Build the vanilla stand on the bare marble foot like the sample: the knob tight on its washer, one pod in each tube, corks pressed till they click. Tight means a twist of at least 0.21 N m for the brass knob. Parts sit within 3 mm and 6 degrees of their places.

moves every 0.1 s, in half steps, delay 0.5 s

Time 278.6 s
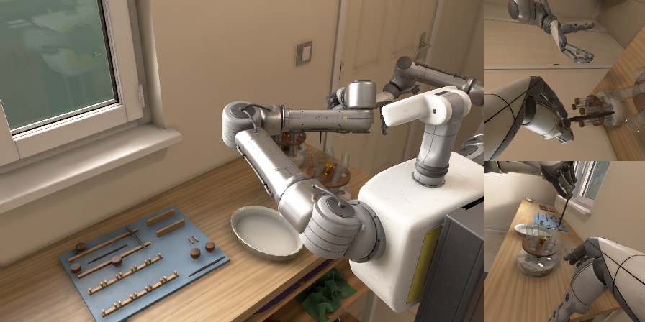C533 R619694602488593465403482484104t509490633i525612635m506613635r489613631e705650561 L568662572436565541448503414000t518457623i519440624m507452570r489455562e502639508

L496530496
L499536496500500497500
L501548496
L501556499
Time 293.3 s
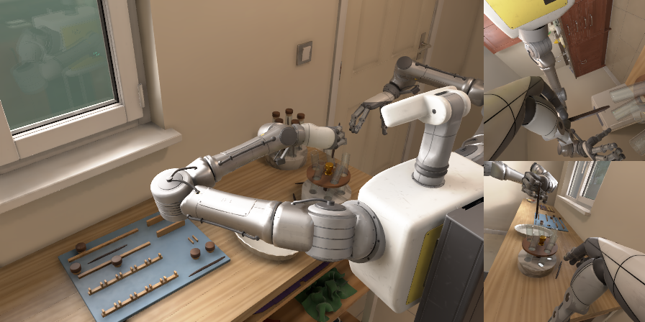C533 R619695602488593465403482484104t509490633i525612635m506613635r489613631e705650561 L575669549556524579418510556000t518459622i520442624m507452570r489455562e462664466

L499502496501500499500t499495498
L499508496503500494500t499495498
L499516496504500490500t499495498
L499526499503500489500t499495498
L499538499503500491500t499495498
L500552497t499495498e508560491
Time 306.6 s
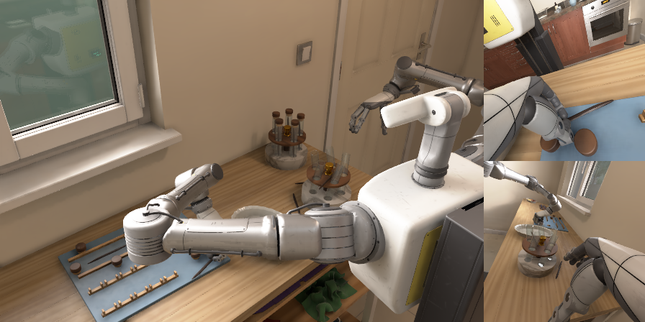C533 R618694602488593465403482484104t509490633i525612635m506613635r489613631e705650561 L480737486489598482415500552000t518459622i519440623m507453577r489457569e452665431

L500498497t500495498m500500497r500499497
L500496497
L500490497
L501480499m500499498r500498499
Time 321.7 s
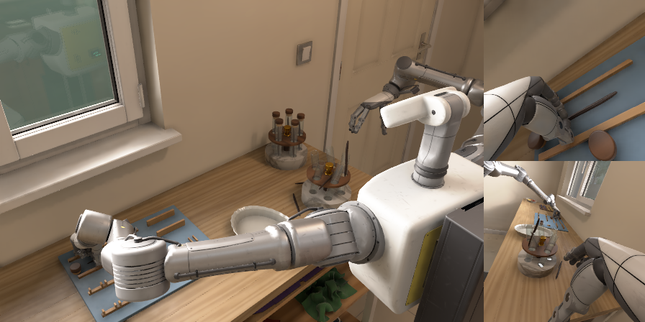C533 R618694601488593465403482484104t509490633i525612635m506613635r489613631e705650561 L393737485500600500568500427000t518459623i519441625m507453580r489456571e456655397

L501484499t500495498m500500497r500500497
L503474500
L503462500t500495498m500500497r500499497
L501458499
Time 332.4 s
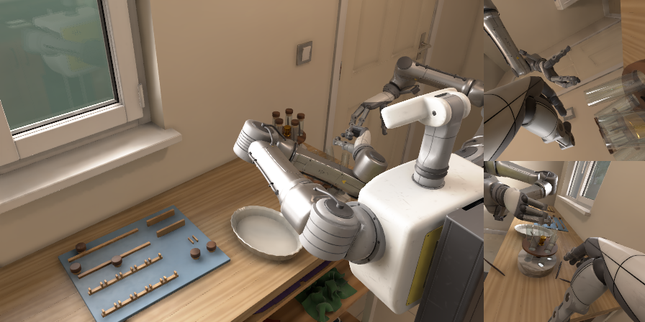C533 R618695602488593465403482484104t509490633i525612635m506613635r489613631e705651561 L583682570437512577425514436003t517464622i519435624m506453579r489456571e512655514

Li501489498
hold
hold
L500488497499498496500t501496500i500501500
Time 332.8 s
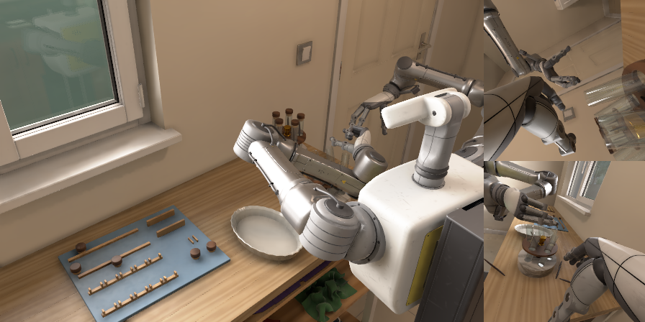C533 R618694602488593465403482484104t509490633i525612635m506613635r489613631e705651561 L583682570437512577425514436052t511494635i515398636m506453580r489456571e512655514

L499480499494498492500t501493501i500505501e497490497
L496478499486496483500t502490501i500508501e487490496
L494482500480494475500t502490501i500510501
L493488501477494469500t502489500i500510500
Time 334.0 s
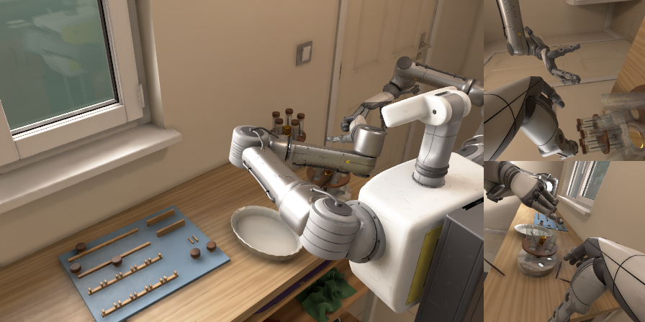C533 R618695602488593465403482484104t509490633i525612635m506613635r489613631e705651561 L581680571445558560438519424037t513486634i516411635m506453580r489456571e506659512

L489506506471492463500t500499500
L487506507471492463500t500497499i500505499m500500499r500500499
L486506506471492463500t500499500i499501500m500499500r500501500
L486506506471492463500r500501500
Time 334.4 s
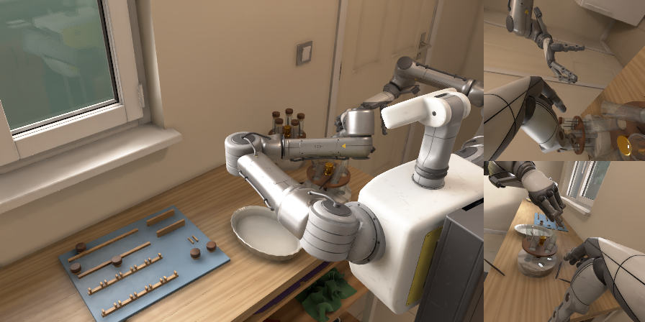C533 R618694602488593465403482484104t509490633i525612635m506613635r489613631e705651561 L579682572458579544446517417025t514477634i517419636m506453580r489456571e503664509

L486508506471492463500i500499500m500500501r500500501
L486508506471492463500
L486510506473492465500
L489508506476492468500
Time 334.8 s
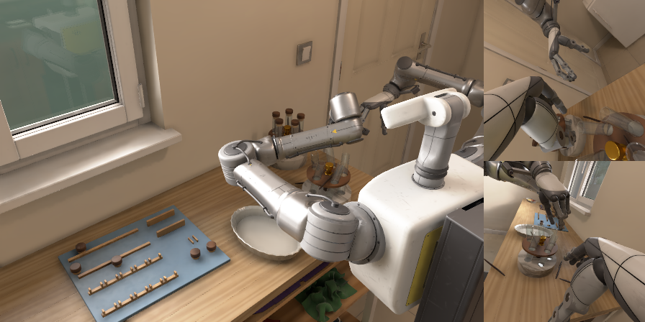C533 R619695602488593465403482484104t509490633i525612635m506613635r489613631e705651561 L578685573479595524455512412021t514475634i517424635m506453580r489457571e500670507

L490508504477494472500
L492510503481496479500
L494508500490498487500
L497504497496498493500
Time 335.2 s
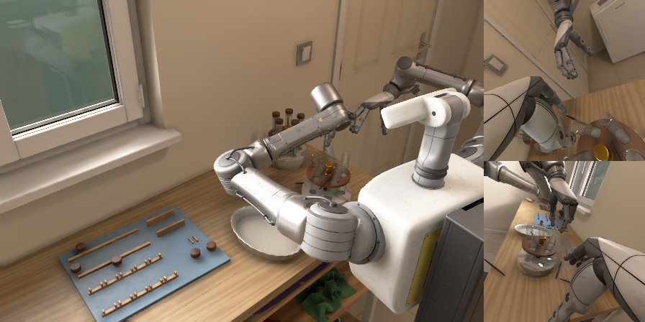C533 R618694602488593465403482484104t509490633i525612635m506613635r489613631e705651561 L576687574503600503462504407022t514477634i517422635m506453581r489457572e498676505

hold
hold
hold
L500502497
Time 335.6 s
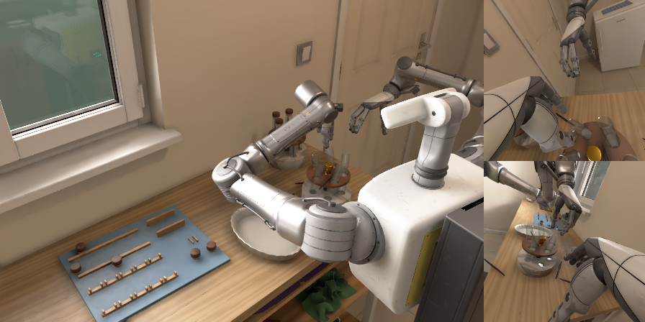C533 R618695602488593465403482484104t509490633i525612635m506613635r489613631e705651561 L575689575520598490465497406022t514477634i517422635m506453581r489457572e497680504

L500508497
L503518494
L504524493
L504528493
L506526494
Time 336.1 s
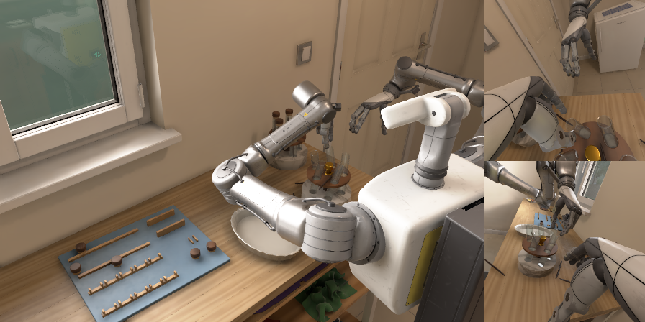C533 R619695602488593465403482484104t509490633i525612635m506613635r489613631e705651561 L575690575520597489466497406022t514477634i517422635m506453581r489457572e497681503

L506520494
L503512494
hold
hold
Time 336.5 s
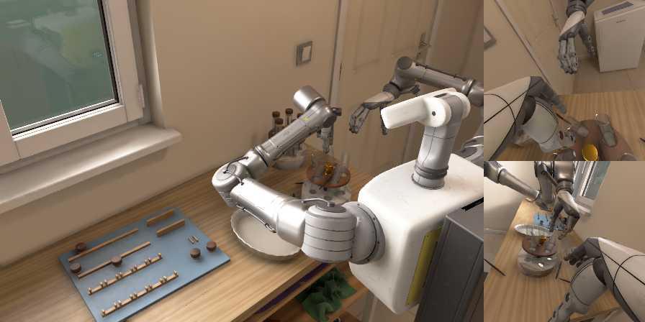C533 R618694602488593465403482484104t509490633i525612635m506613635r489613631e705651561 L576695574520597489466497406022t514477634i517422635m506453581r489457572e497684502

hold
Lt501496500i500502500
Lt501495500i500504500
Lt501495500
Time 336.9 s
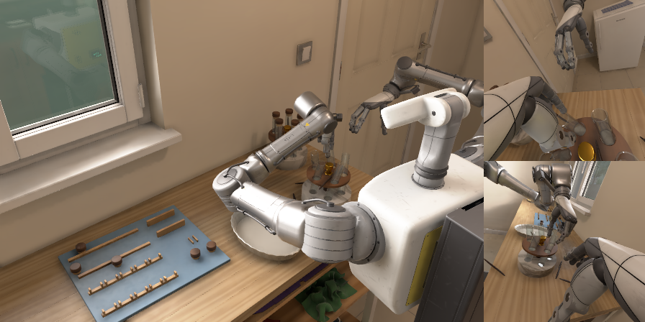C533 R618694602488593465403482484104t509490633i525612635m506613635r489613631e705651561 L577698574520597489466497406022t514477634i517422635m507453581r489457572e497686502

Lt501496500i500504500
Lt500496500i499504500
Li499504500
Lt501497500i500504500
Lt501496500i500499500
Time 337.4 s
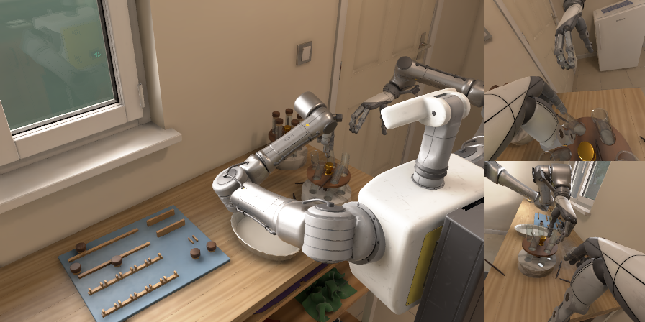C533 R618695602488593465403482484104t509490633i525612635m506613635r489613631e705651561 L577698574520597489466497406016t515472634i517425635m507453580r489457572e497686502

Lt500501500i500501500
Lt501488496i502515496m500500498r500500498
L500500497t502476491i504529490m500500496r500500497
Lt504466485i506536484r500500497
Lt504466485m500500497r500500497
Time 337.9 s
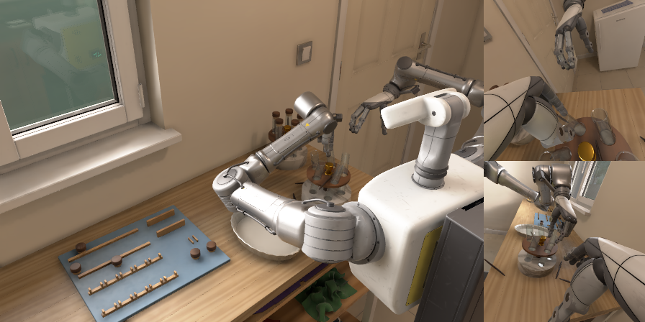C533 R619695602488593465403482484104t509490633i525612635m506613635r489613631e705651561 L577698574520597489466497406011t515468634i516428636m507453580r489457572e497686502

Lt504466485m500500497r500500497
Lt504467486m500500497r500500497
Lt504467486m500500497r500500497
Lt504467486m500500497r500499497
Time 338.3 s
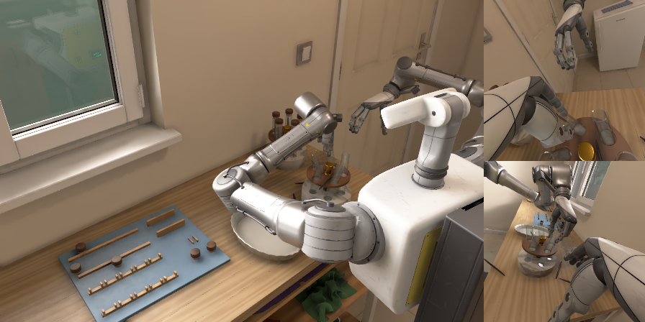C533 R618695602488593465403482484104t509490633i525612635m506613635r489613631e705651561 L577698574520597489466497406008t516466634i516431635m507453577r489457569e498686502

L501498496500500503500t504467485m500500497r500499497
L501498496500500506500t504467485m500500497r500499497
L504498496500500508500t504467485m500500497
L506498494501500507500t504467486m500499498r500499498
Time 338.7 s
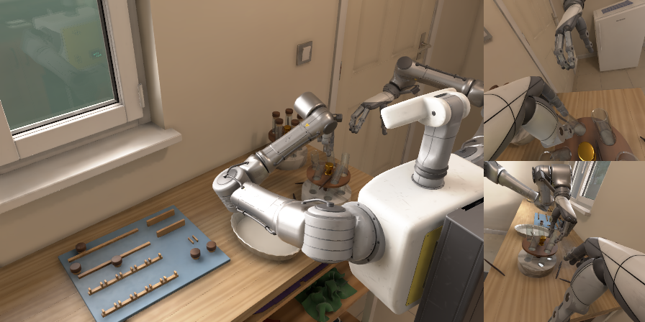C533 R618695602488593465403482484104t509490633i525612635m506613635r489613631e705651561 L577698574520597489466497406008t516466634i518430635m507453573r489456565e498686502

L507498493503502506500t504467486m500499498
L507498493501502504500t504467486m500498499r500498499e503488506
L507498493501500504500t504467486m500499499
L507498493501500504500t504467486
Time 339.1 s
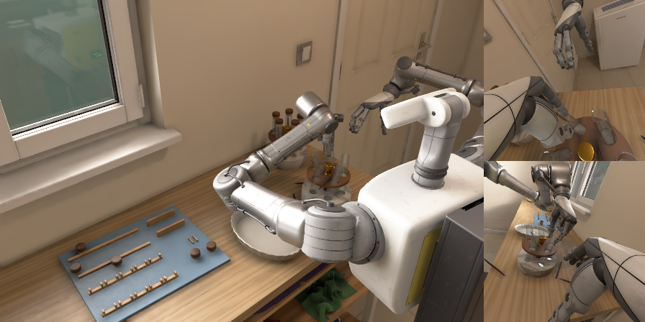C533 R618695602488593465403482484104t509490633i525612635m506613635r489613631e705651561 L577698574516598490466496406008t516466633i517430635m507453569r489455562e498685503

L508498491501500504500t504467486
L508498491501500504500t504467486
L508498491501500504500t504467486
Lt504467486
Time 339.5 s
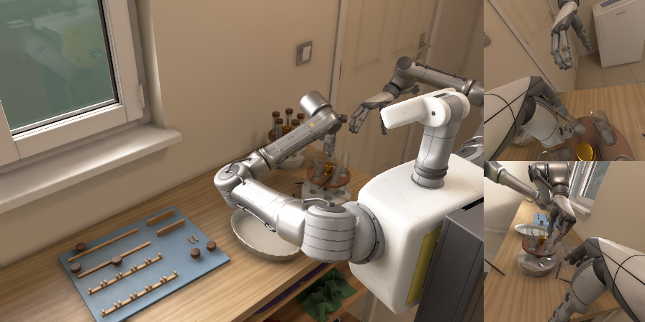C533 R618695602488593465403482484104t509490633i525612635m506613635r489613631e705651561 L578698574514599491466496406008t516466634i517430635m507451568r489453560e498683503

Lt504467486
Lt504467486
Lt504467486
Lt504467486
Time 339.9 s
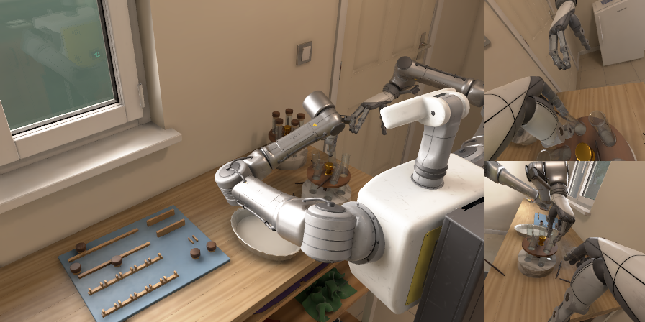C533 R618695602488593465403482484104t509490633i525612635m506613635r489613631e705651561 L579697573511599492466496406008t516466634i517430635m507451568r489453560e499682504

L506498494501500501500t505467486
L508498491504500504500t505467486
L513498490506500506500t505467486
L514498489504500507500t505467486
L514498489504500507500t505467486
L514500489504500507500t505467486
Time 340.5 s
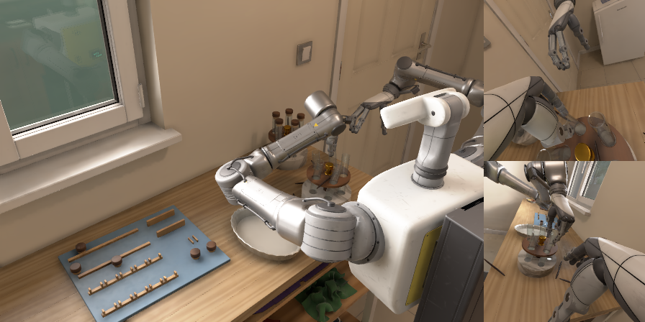C533 R618695602488593465403482484104t509490633i525612635m506613635r489613631e705651561 L579697573510599493466496406008t516466634i517430635m507451568r489453560e499682504

L515500487503500506500t505467486
L515498487504500504500t505467486
L514500489504500504500t505467486
L514500489504500504500t505467486
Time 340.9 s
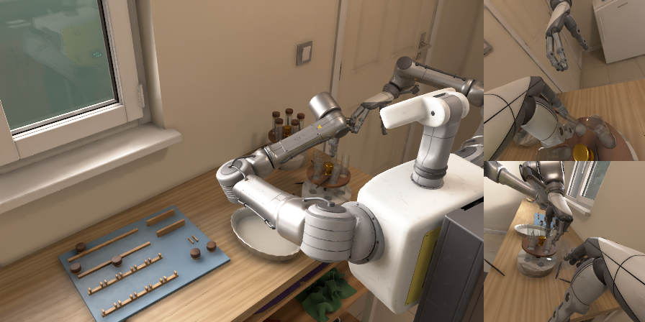C533 R618695602488593465403482484104t509490633i525612635m506613635r489613631e705651561 L581697572504600497466498406008t516466634i517430635m507451568r489453560e500681505

L511500489504500504500t505467486
L510500490t505467486
L508500491501500501500t505467486
Lt505467486
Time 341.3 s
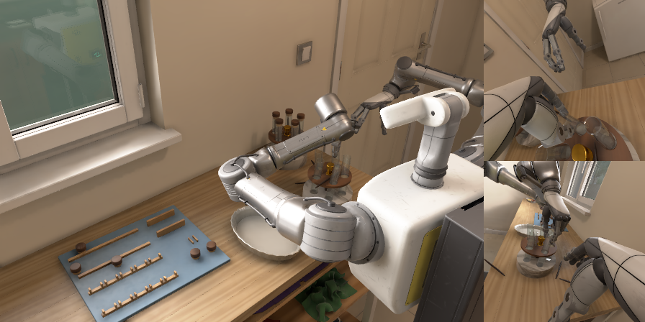C533 R618695602488593465403482484104t509490633i525612635m506613635r489613631e705651561 L582697571501600499466500406008t516466634i517430635m507451568r489453560e502680506

Lt505467486
Lt505467486
Lt505467486
Lt506460480i507541478
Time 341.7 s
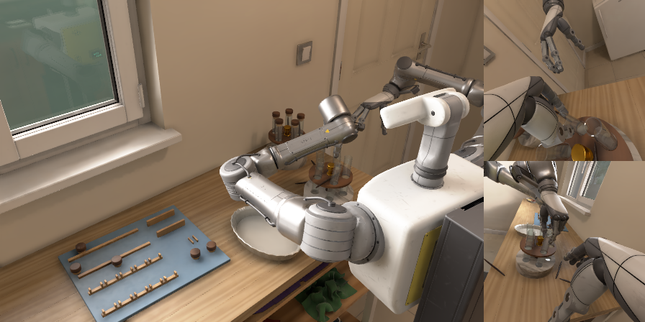C533 R618695602488593465403482484104t509490633i525612635m506613635r489613631e705651561 L583697571499600501466501406008t516466634i517430635m507451568r489453560e502680507

L503504494t507458479i508543477
L503506494t507458478i508543476
L506508494t507458478
L506510494t507459478
L507510493500500503500t507459479
L510508493t507459479
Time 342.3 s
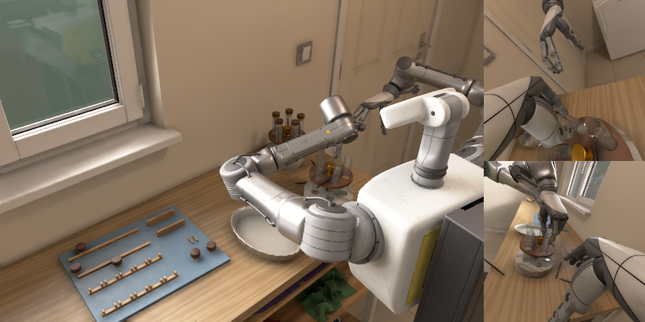C533 R618695602488593465403482484104t509490633i525612635m506613635r489613631e705651561 L583698571499600501466501406008t516465633i517430635m507451568r489453560e502680507

L511508491501500504500t506460479
L511508491503500503500t506460479
L513508490503500503500t506460479
Lt506460479
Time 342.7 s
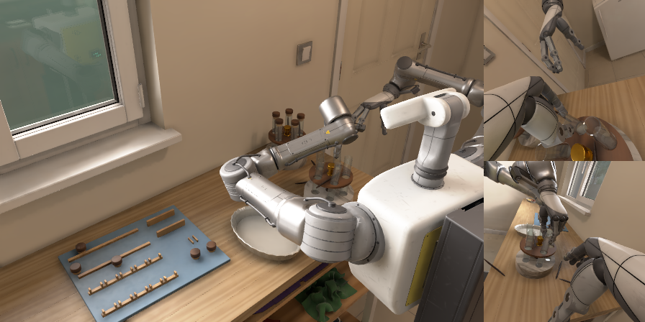C533 R618694601488593465403482484104t509490633i525612635m506613635r489613631e705651561 L583698570498600502466501406008t516464633i516429635m507451568r489453560e502680506

L510508493500500503500t506460479
Lt506460479
L506508494t506460479
Lt506460479
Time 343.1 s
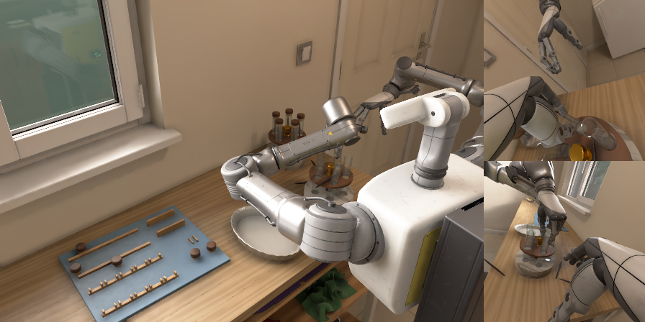C533 R618695602488593465403482484104t509490633i525612635m506613635r489613631e705651561 L584698570496600504466502406008t516464633i516429635m507451568r489453560e503680507

L506508494t506460479
L508508491501500501500t506460479
L510510490503500503500t506460479
L513510490501500504500t506460479
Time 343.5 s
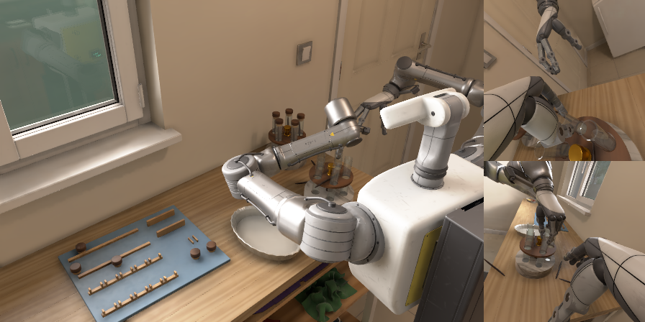C533 R618694602488593465403482484104t509490633i525612635m506613635r489613631e705651561 L584698570494600504466502406008t516464633i516429635m507451568r489453560e504679507

L513510490501500504500t506460480
L511510491t506461480i510545476
L511510491501500501500t506461480
L511510491501500504500t506461480
L510510490t505459479i509544477
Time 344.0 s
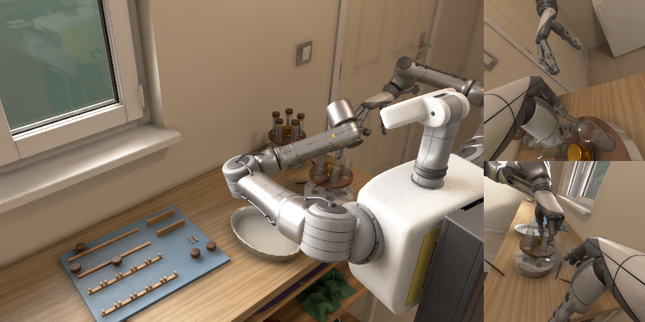C533 R618694602488593465403482484104t509490633i525612635m506613635r489613631e705651561 L585698569492600506466503406007t516464633i516429635m507451568r489453560e504679508

Lt505459479
L507510493t505460479
Lt505460479
Lt505460479
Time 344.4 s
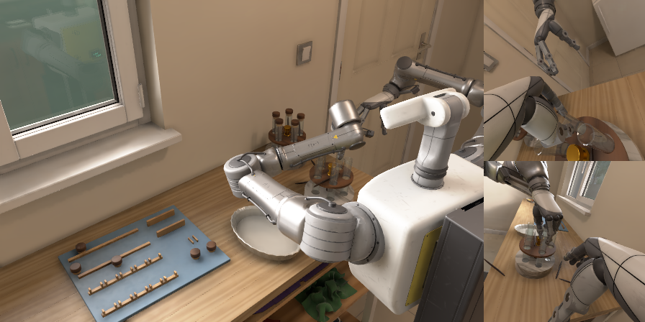C533 R618694602488593465403482484104t509490633i525612635m506613635r489613631e705651561 L586698569490599508466504406007t516464633i516429635m507451568r489453560e505679508

Lt505460479
L507510493500500500500t505460479
L508512491501500501500t505460479
L510514490t505460479
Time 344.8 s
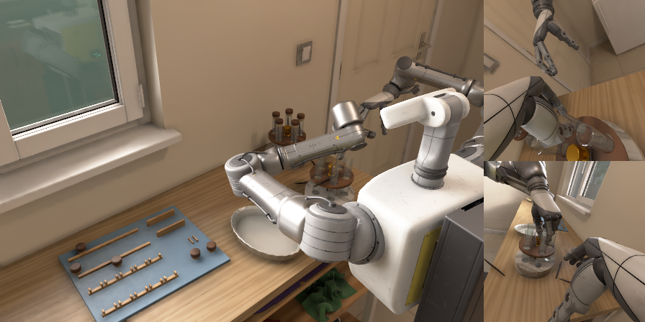C533 R618694602488593465403482484104t509490633i525612635m506613635r489613631e705651561 L586698568489599508466504406007t516463633i516428635m507451568r489453560e505678509

L513514490501502504500t505460479
L513514490501502504500t505461479
L513514490t505461479
L513514490500500503500t505461479
Lt505461479
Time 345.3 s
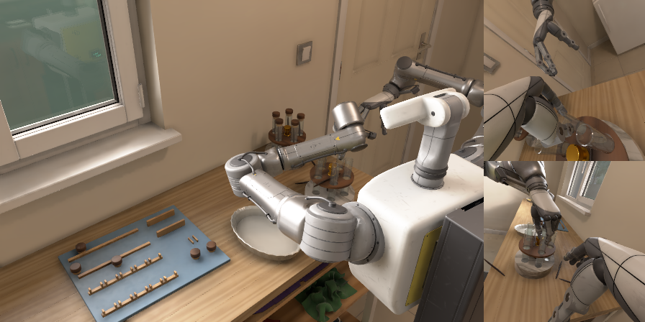C533 R618694602488593465403482484104t509490633i525612635m506613635r489613631e705651561 L587698568489599509466505406007t516463633i516428635m507451568r489453560e506678509

L510514490501500501500t505461480
Lt505461480
Lt505462480
L506514494497502500500t505462480
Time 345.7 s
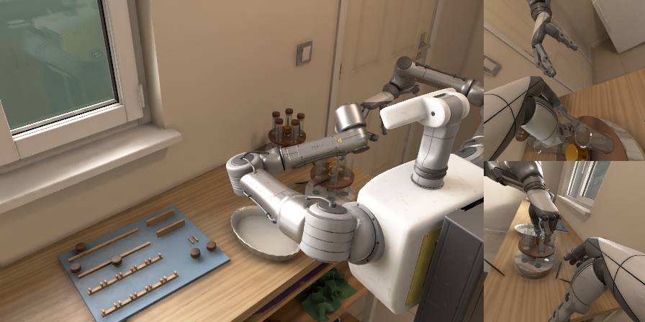C533 R618694602488593465403482484104t509490633i525612635m506613635r489613631e705651561 L587698567486598511466506406007t517462632i516427635m507451568r489453560e507678509

Lt505462480
Lt505462480
L506514494t505462480
Lt505462480
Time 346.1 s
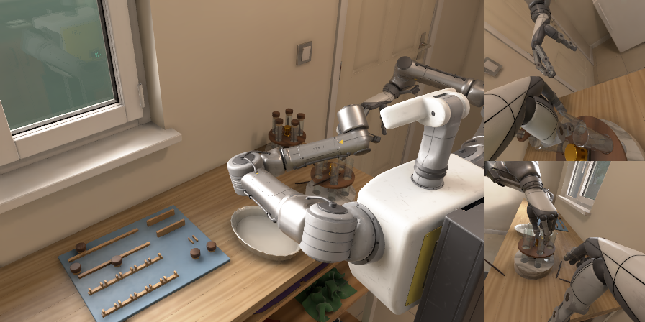C533 R618694602488593465403482484104t509490633i525612635m506613635r489613631e705651561 L588698567485598513466507406006t517462632i516427635m507451568r489453560e507678509

Lt504465482i509544479
L504512496496500499500t504469485i508541482
L501510499t503472488i507538485
L500506500496500496500t503473489i507536486
L499504499496500496500t502474489i506534487
L499502499t503474489i506532488
L500500497497500497500t503474490i506531489
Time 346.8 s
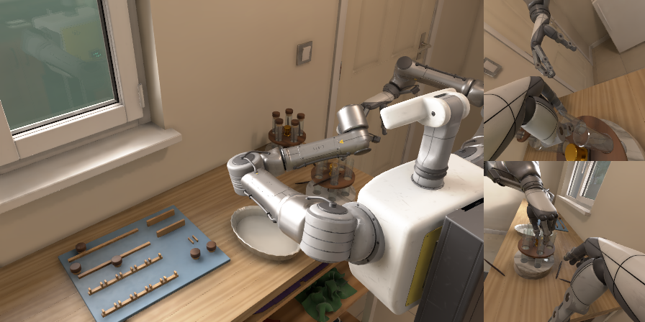C533 R618694602488593465403482484104t509490633i525612635m506613635r489613631e705651561 L588698567485598512466506406006t517462632i516427635m507451568r489453560e507678509

L500500497499500499500t502475490i505530489
Lt502475490
Lt503474489i505529489
Lt503474489
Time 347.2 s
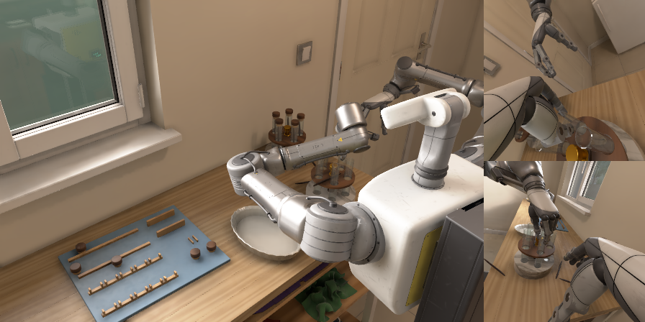C533 R619695602488593465403482484104t509490633i525612635m506613635r489613631e705651561 L588698568488599510466505406007t516464633i516428635m507451568r489453560e506678509

L500502494t504467485i507536484
L500506494t505459479i509543478
L501508496t505459478i509544477
L501512496501500501500t506458478
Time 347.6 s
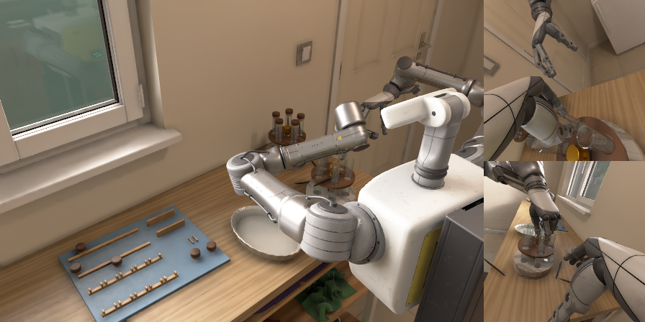C533 R619694602488593465403482484104t509490633i525612635m506613635r489613631e705651561 L588698568488599509466504406008t516464633i516428635m507451567r489453560e506678509

L503514494t505459478i509545477
L504516493501500504500t505460478
L506516491501500504500t505460478i509546476
L508516491501500504500t505461479i510547476
L508516491501500504500t505462480
L508516491501500504500t505462480
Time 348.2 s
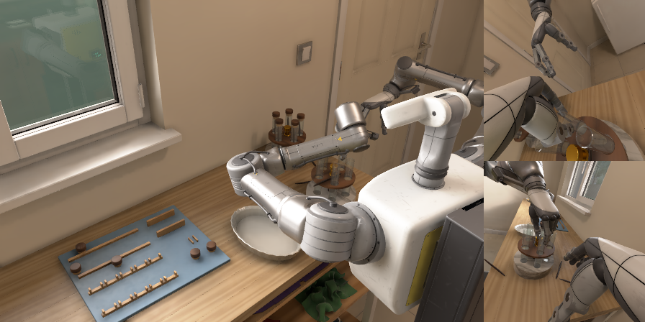C533 R618694601488593465403482484104t509490633i525612635m506613635r489613631e705651561 L588698567488599510466506406007t517463633i516428635m507451567r489453560e506678509

L508516491t505462480
L507516493500500503500t505462480
L506514494499502501500t505462480
L504514496496502499500t505462480
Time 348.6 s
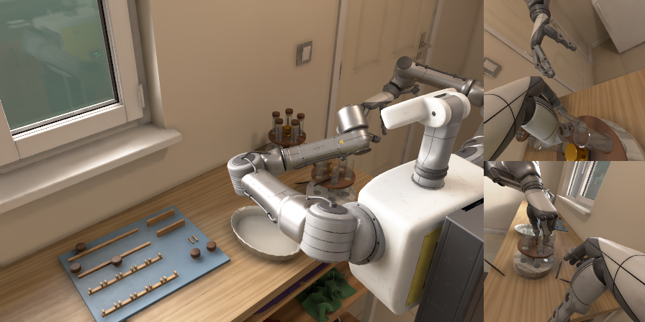C533 R618694601488593465403482484104t509490633i525612635m506613635r489613631e705651561 L588698567485598512466507406006t517461632i516426635m507451568r489453560e507678510

L501512499494500497500t505462480
L500508500496500496500t505462480
L500504500496500496500t505462480
L500502500t505462480
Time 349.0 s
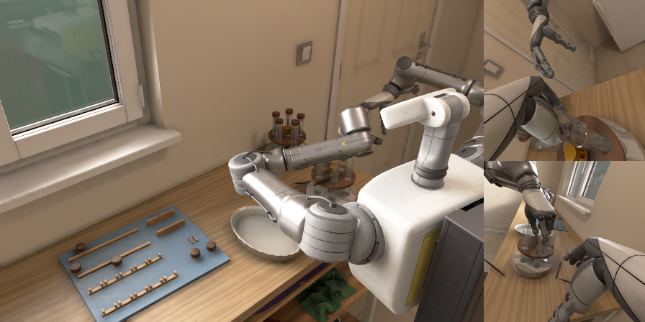C533 R618694602488593465403482484104t509490633i525612635m506613635r489613631e705651561 L588698566483597514466508406006t517461632i516426635m507451568r489453560e508678510

L500500500496500499500t505462479
Lt505461479
Lt505461479
L501500496t505461479
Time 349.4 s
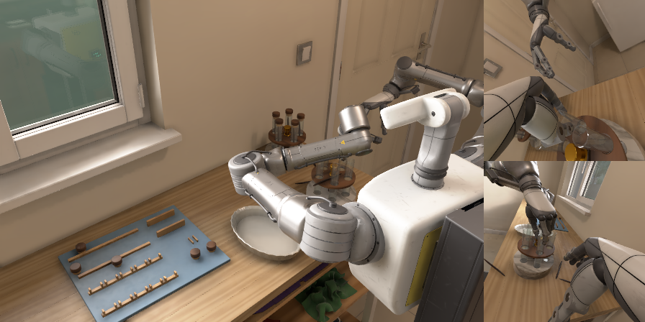C533 R618694602488593465403482484104t509490633i525612635m506613635r489613631e705651561 L588698567485598512466507406006t517461632i516426635m507451568r489453560e507678510

Lt505461479
Lt503473489i506533488
Lt500494498i501508498
Lt500500499i500499500
